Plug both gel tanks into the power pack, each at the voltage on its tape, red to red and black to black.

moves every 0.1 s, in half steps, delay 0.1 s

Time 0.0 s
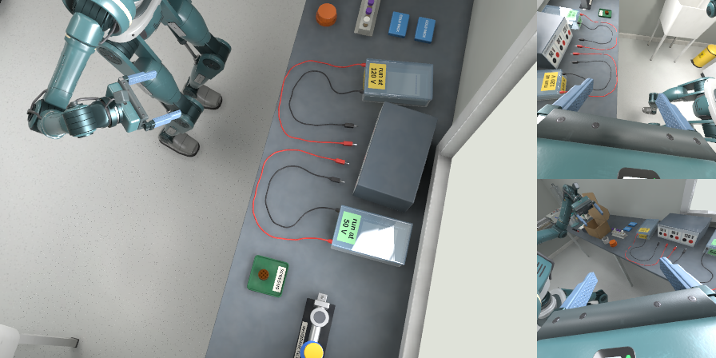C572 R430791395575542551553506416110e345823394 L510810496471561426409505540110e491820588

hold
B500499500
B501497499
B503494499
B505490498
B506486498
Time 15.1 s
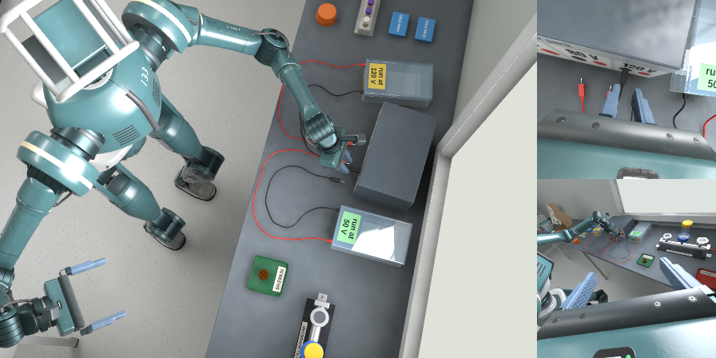C572 R410791280581542541542506410110e324823290 L544865374543589484465499406024e491830451

L442508486
L456508489
L470506494
L484504496
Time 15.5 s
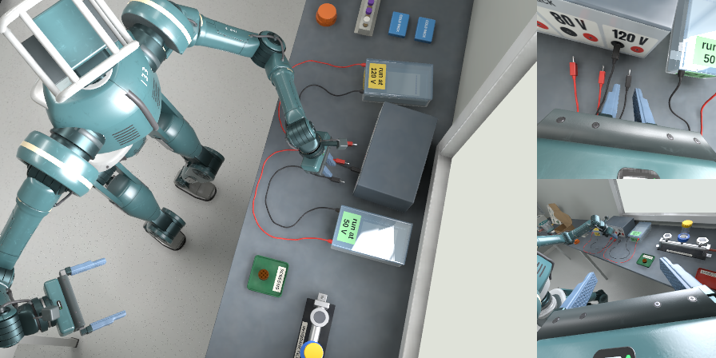C572 R410791280581542541542506410110e324823290 L533867372542589484466500406024e489834451

hold
hold
hold
L505506498500498500500
L509516496502496501500
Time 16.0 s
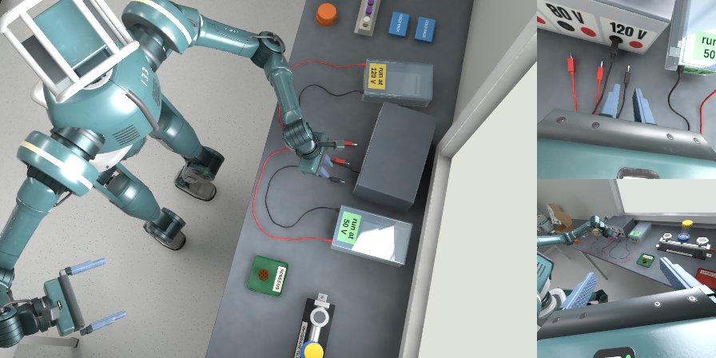C572 R410791280581542541542506410110e324823290 L532867372542589484466500406024e488834451

L513524493502494501500
L514528494500494500500
L514530494
L512528495500498500500
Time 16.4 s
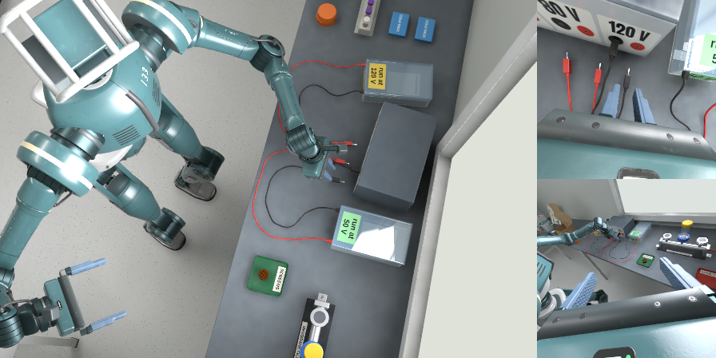C572 R410791280581542541542506410110e324823290 L534872370542590486469500405024e488835449

L513526496
L513526497
L511524496
L508518497
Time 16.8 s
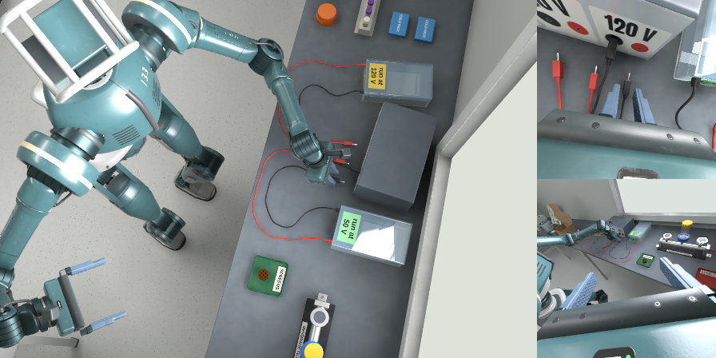C572 R410791280581542541542506410110e324823290 L537878370542590487470500405024e487836447

L505510498
hold
hold
L500498500500500500476
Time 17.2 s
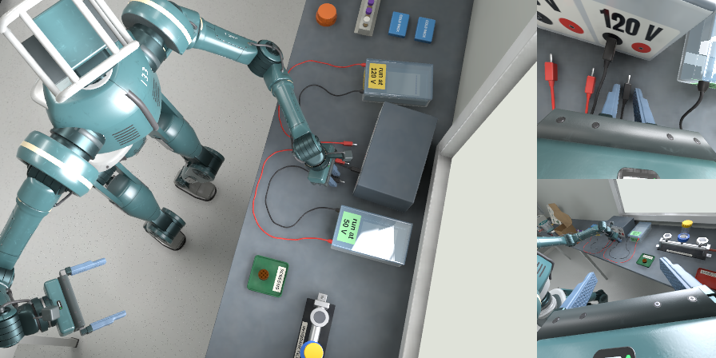C572 R410791280581542541542506410110e324823290 L538880369542590487470500405024e487837446

hold
hold
hold
hold
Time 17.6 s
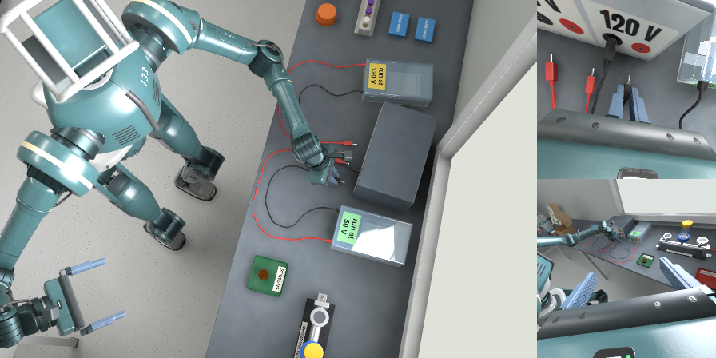C572 R410791280581542541542506410110e324823290 L538880369542590487470500405011e487837446

hold
L500486500
L500470500
L501452503
L503440508
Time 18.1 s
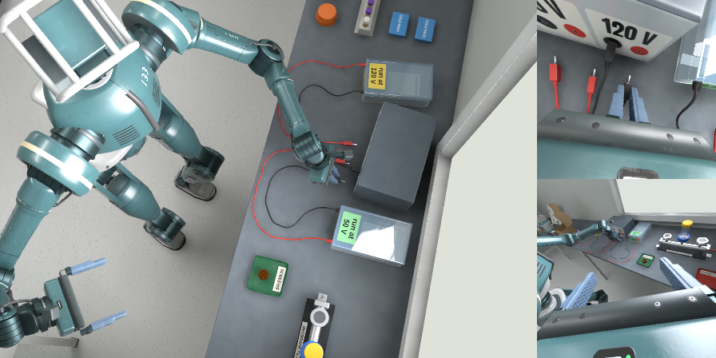C572 R410791280581542541542506410110e324823290 L538877369543590487470500405011e488836446

L511444523
L519460543500502500500
L531478567
L539492587500502500500
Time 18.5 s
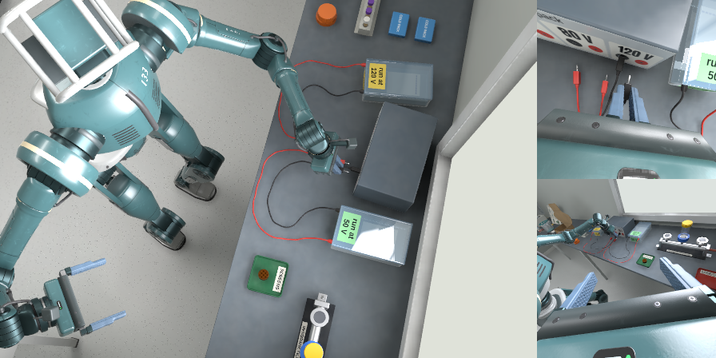C572 R410791280581542541542506410110e324823290 L540866374543589487469500405011e490832450

L543500598498502499500
L543502598500502500500
L543500598500504500500
L544500596
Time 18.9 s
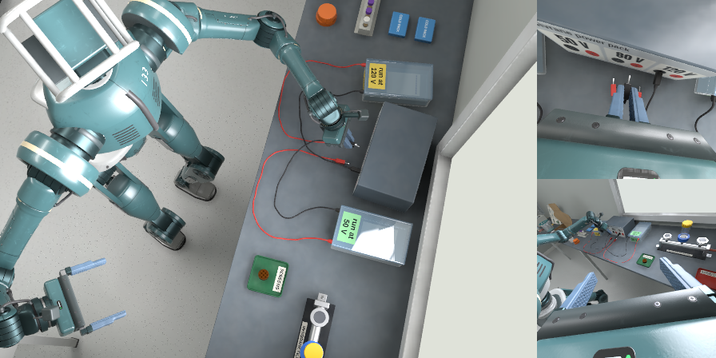C572 R410791280581542541542506410110e324823290 L549865394543589486468500405011e489828467

L540500590
L534504575501502498500
L527514554
L519524534
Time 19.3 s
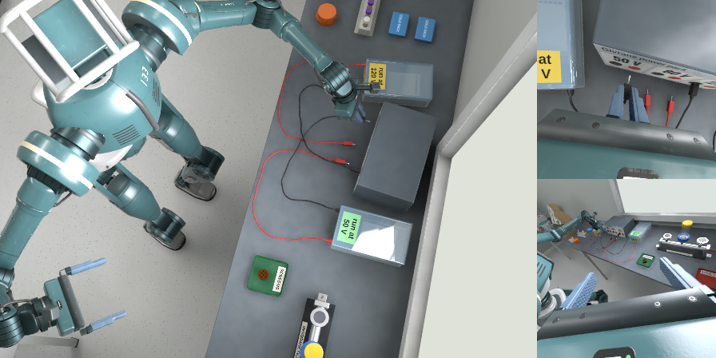C572 R410791280581542541542506410110e324823290 L558865413543589485466500406011e486824479

L512528515
L507528504
L503518499
hold
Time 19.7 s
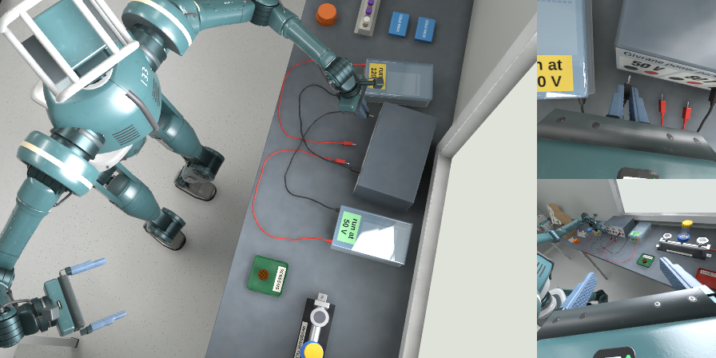C572 R410791280581542541542506410110e324823290 L561871418543589485466501406011e485825480

hold
L506502496497500501500
L513502493
L517500493
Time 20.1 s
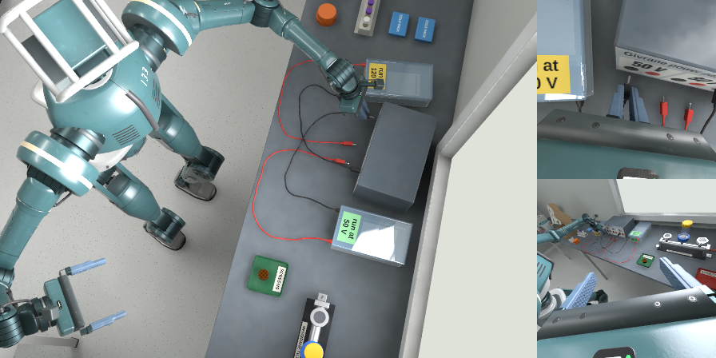C572 R410791280581542541542506410110e324823290 L562872417543589484466500406011e485826480

L516500495
L516502495
L514504494498500499500
L517508493
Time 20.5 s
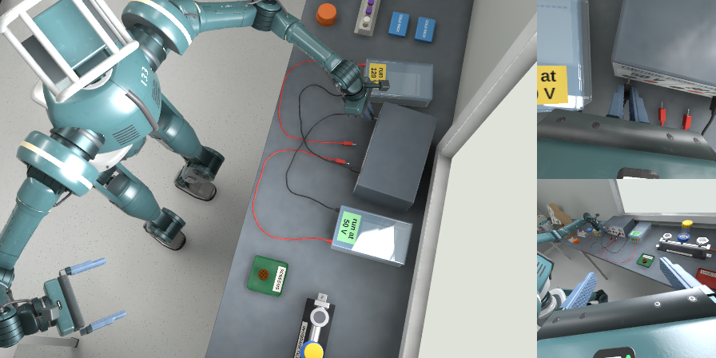C572 R409791280581542541542506410110e324823290 L565872416542589484466500406011e486826476

L521510490
L521510490
L525510490
L523510489
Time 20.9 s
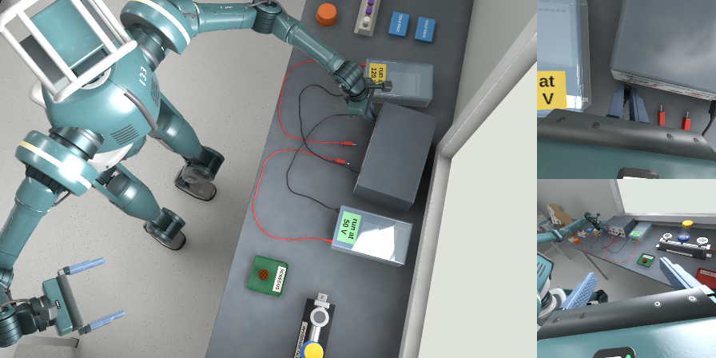C572 R409791281581542541542506410110e324823290 L567872416542590484466499406011e487826474

hold
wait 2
L521510490
L521512490
L523512489
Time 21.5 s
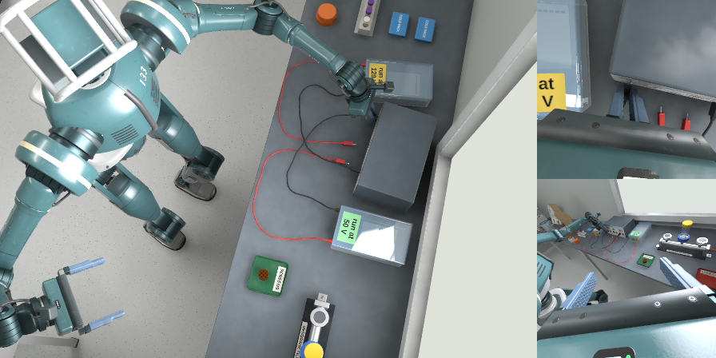C572 R409791281581542541542506410110e324823290 L567872416541590485466499406011e488826473

L523514489
L523514489
L523514489
hold
hold
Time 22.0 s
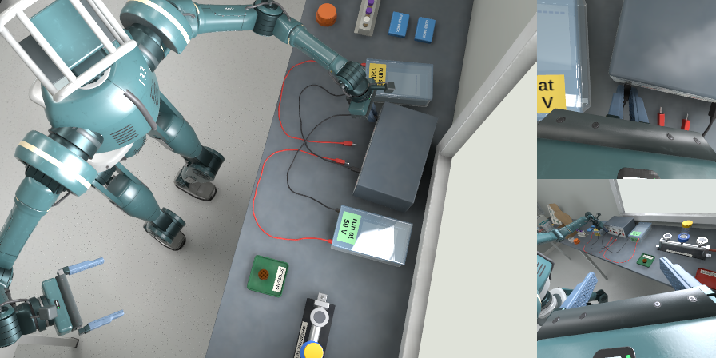C572 R409791281581542541542506410110e324823290 L568872416541590485466499406011e488826472

L510508494
L499504497
L496502500
hold
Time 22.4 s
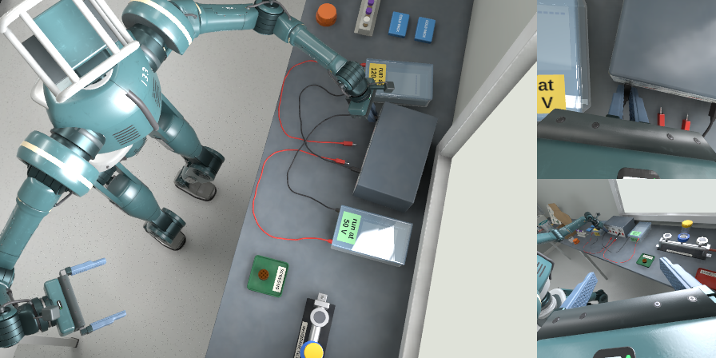C572 R410791280581542541542506410110e324823290 L568872415542589484466499406011e488826474

L495502497
hold
hold
L496502498500502500513
L499502497
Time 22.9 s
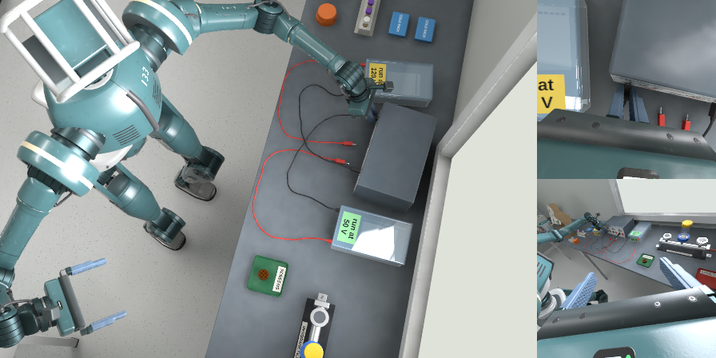C572 R410791280581542541542506410110e324823290 L568872415543589484466499406011e487826474

hold
L500498500
L494488504
L488478505
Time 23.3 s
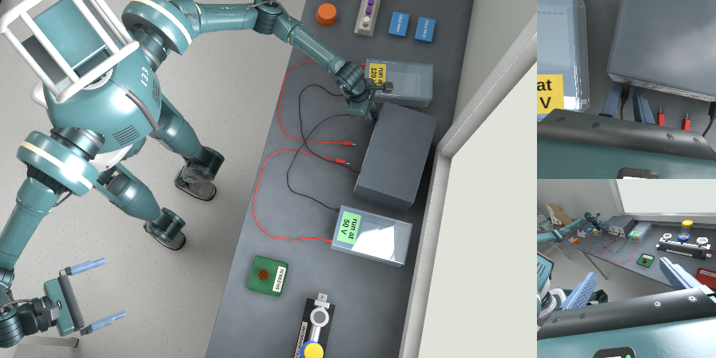C572 R410791280581542541542506410110e324823290 L567872415542589484465499406024e487826474

L477468502500498500500
L465466498500494500500
L449474490500484500500
L436488481501476503500
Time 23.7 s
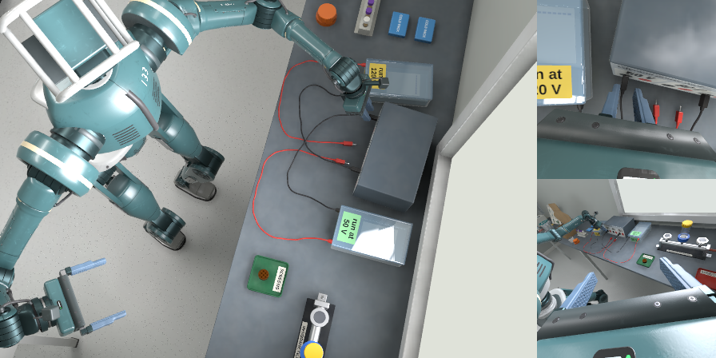C572 R410791280581542541542506410110e324823290 L562866415543589484467499406024e487824478

L427500468501472503500
L432506457501474503500
L446510448499484502500
L462514443500494500500
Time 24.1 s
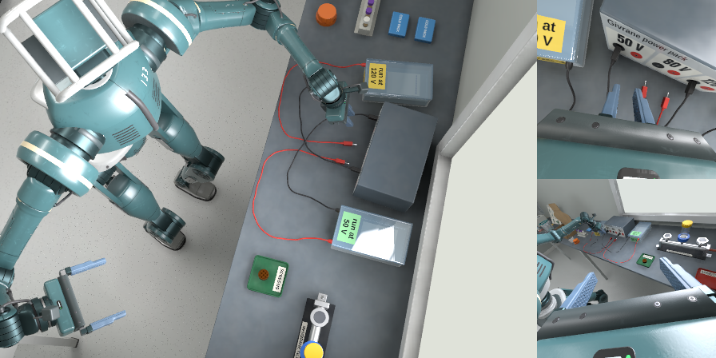C572 R410791280581542541542506410110e324823290 L548865409544589493486499401024e486827477

L477512453
L488508465
L495504484
L498502495
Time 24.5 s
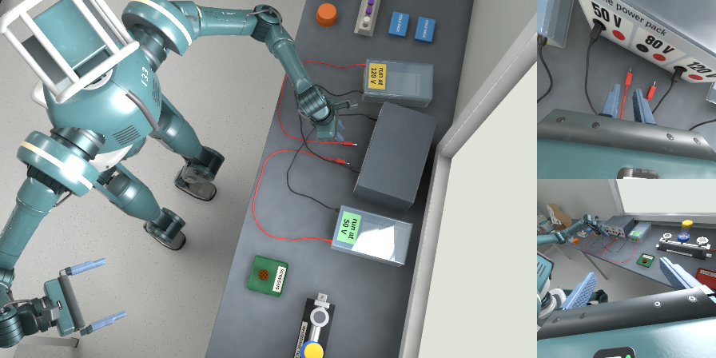C572 R410791280581542541542506410110e324823290 L542867399544589494488499401024e487830470

hold
hold
L506510501
L512520499
L517532497501502503500
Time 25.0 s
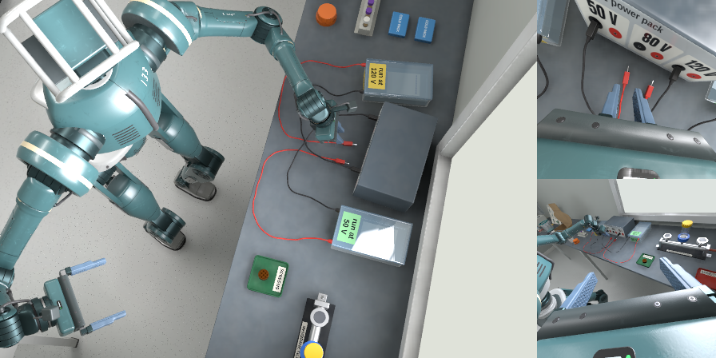C572 R410791280581542541542506410110e324823290 L542868398544589494488499401024e487831469

L521538497
L521536497
L516532499
L512528499
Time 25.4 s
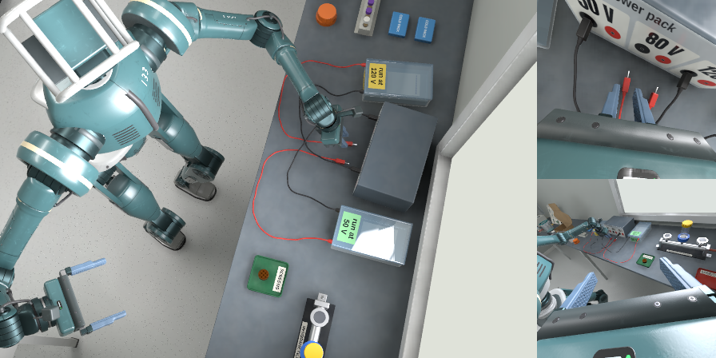C572 R410791280581542541542506410110e324823290 L547876398543590494487499401024e486832467

L510522498
L507514499
hold
hold
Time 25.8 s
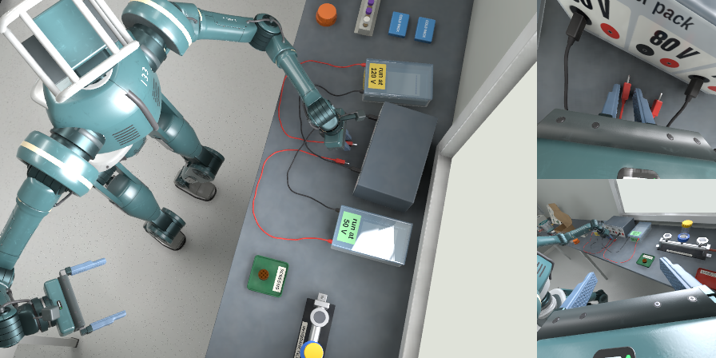C572 R410791280581542541542506410110e324823290 L549880397543590494487499401024e486834465

L500498500500500500476
hold
L500500500
hold
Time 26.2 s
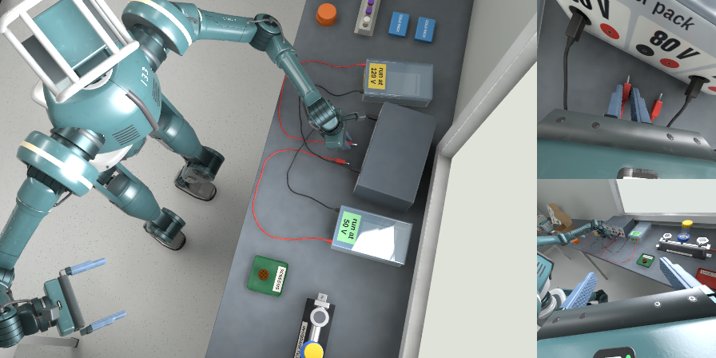C572 R410791280581542541542506410110e324823290 L549880397543590494487499401012e486834465

hold
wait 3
L500488500
L500472500
L501450498
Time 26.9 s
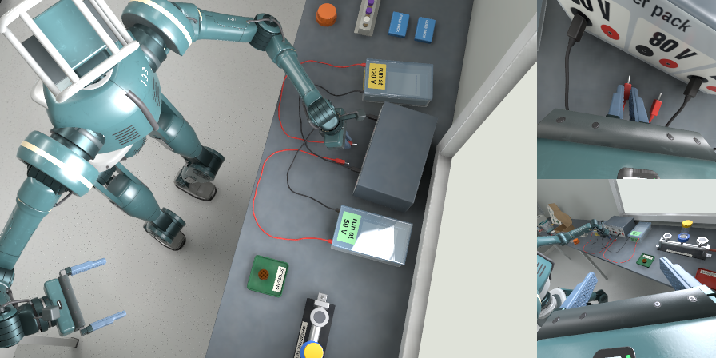C572 R410791280581542541542506410110e324823290 L549879398543590494487499401011e486833465

L497438492
L493442474500504500500
L489458454500510500500
L482478428500518500500
